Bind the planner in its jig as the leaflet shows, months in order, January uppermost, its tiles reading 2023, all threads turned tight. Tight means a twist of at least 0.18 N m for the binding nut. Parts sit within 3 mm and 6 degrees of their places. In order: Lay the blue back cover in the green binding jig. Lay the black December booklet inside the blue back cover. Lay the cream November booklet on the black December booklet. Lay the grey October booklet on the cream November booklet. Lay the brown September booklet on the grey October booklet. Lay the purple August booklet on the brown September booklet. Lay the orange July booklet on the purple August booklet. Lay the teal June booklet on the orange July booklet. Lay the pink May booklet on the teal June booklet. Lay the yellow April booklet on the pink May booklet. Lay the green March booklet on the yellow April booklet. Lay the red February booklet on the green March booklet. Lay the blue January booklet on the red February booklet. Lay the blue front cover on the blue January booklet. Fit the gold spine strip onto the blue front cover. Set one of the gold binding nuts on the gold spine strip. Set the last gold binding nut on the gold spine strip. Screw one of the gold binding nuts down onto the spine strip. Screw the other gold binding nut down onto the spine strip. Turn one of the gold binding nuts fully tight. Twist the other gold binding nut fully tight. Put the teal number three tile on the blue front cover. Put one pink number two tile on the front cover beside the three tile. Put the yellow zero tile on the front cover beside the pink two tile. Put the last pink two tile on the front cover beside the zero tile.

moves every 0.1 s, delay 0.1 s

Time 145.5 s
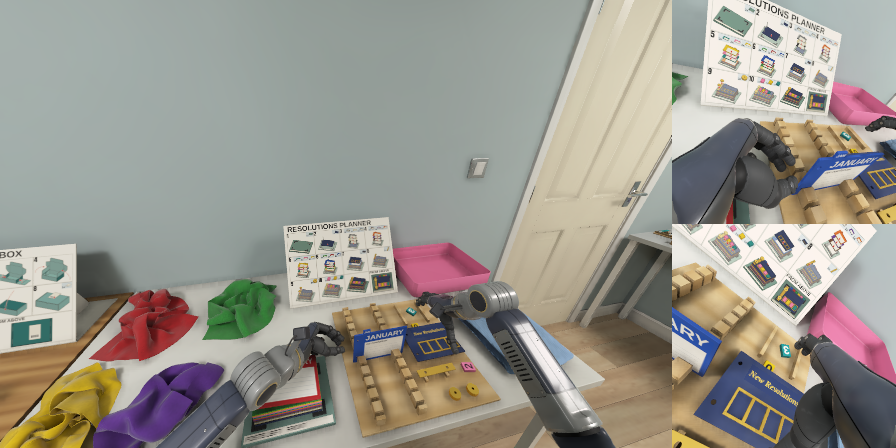C524 R568637368500600500479500598096t515464606i521630607m504630608r488631605l470623586e595621277 L500634352581556517521500402011t515466625i524440626m507440626r490460566l478461559e409628263 E488524

L507504501
hold
L499500499
hold
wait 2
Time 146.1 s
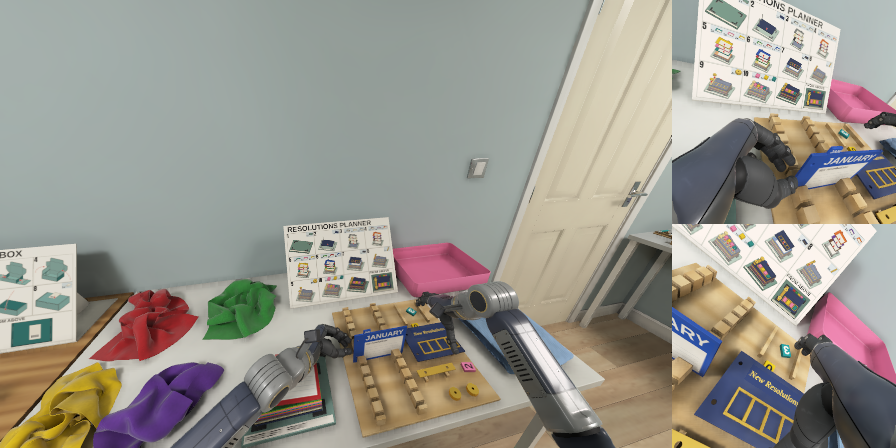C524 R568637368500600500479500598096t515464606i521630607m504630608r488631605l470623586e595621277 L504636353581556518522500402011t515466625i524440626m507440626r490460566l478461559e413629265 E488524

L499499499
L498498499
hold
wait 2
L508504501
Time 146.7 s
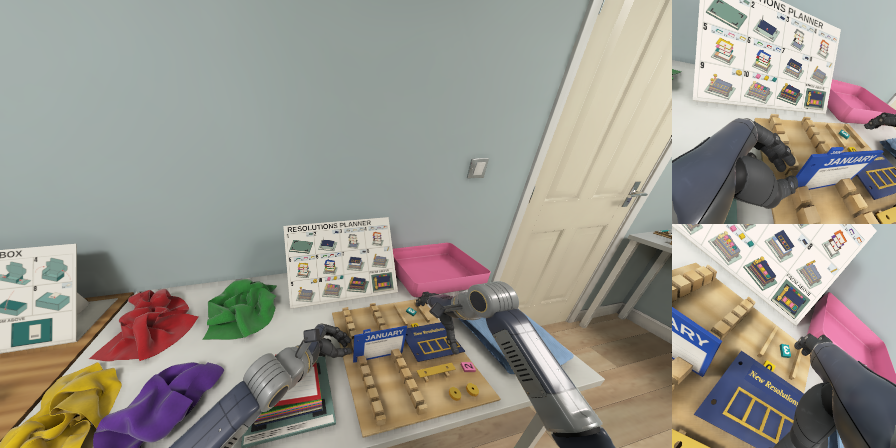C524 R568637368500600500479500598096t515464606i521630607m504630608r488631605l470623586e595621277 L503636353581556518522500402011t515466625i524440626m507440626r490460566l478461559e412629265 E488524

L515508502
L513507502
L508505501
L504503500
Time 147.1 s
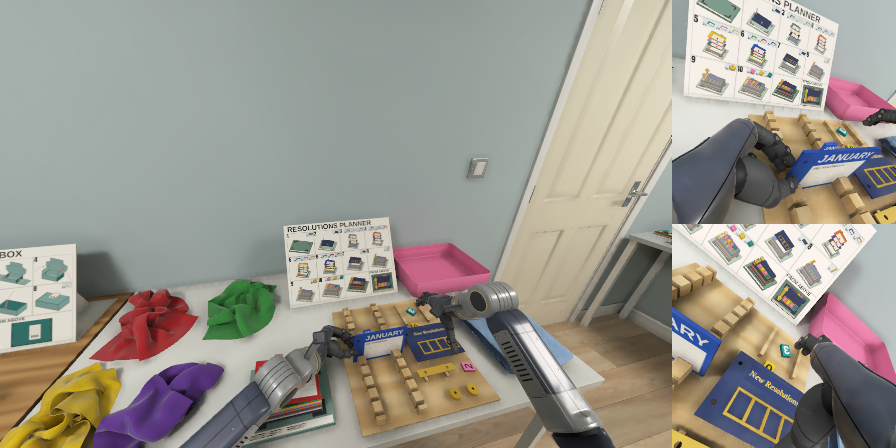C524 R568637368500600500479500598096t515464606i521630607m504630608r488631605l470623586e595621277 L508639354581556518521500402011t515466625i524440626m507440626r490460566l478461559e416629266 E488524

Lt500495500i500506500m500505500
Lm500506500
Lt500495500i500507500m500506500
Lt500495500i500506499m500506499
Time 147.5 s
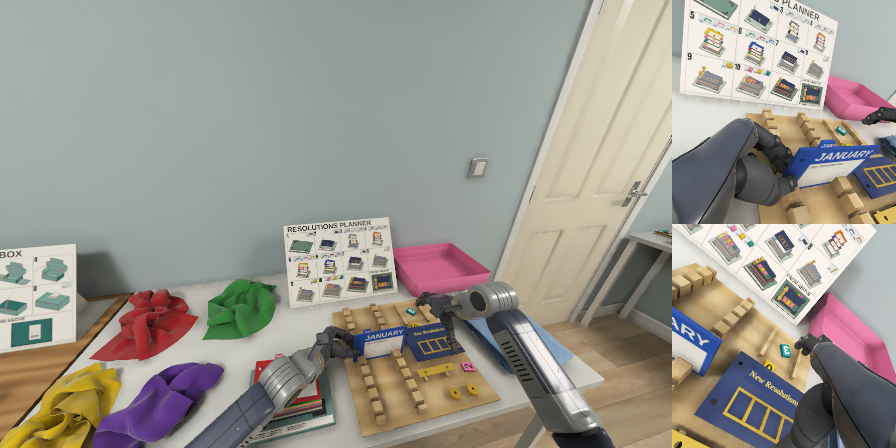C524 R568637368500600500479500598096t515464606i521630607m504630608r488631605l470623586e595621277 L509640354581556518522500402004t515463625i524444626m507443626r490460566l478461559e417630267 E488524

Lt500496498i499504498m499502498
Lt501489495i499506497m499504497r500500498l501500499
Lt502482492i498507496m499506496r500500497l501500497
Lt502482493i498508497m500507497
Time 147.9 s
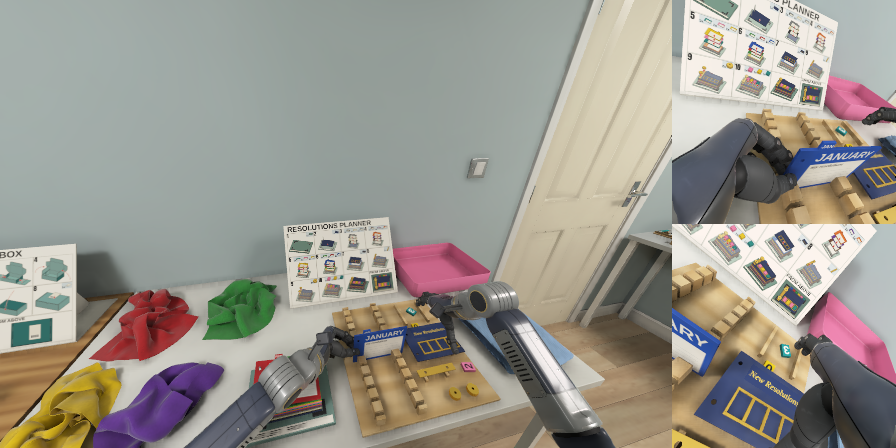C524 R568637368500600500479500598096t515464606i521630607m504630608r488631605l470623586e595621277 L509640354581556518522500402000t515462624i524447626m506446625r490460566l478461559e417630267 E488524

Lr500500497
Lt502484494r500500497l501500498
L499498498i498509496l501499498
L495494498r500500497l500499498
